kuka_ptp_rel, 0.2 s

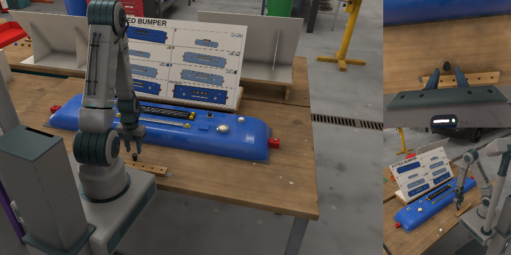R joints -16 29 0 145 -2 7 9, 342 81 53, 0 0 -100, 16 -99 0, 38. Torso joints 578. Base. Camera -504 -559 890, 75 33 -57, 41 -91 0

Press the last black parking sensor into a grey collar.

PTP_REL {A1 -0.10, A2 2.74, A3 -0.17, A4 -0.30, A5 -0.04, A6 -2.47, A7 0.01}
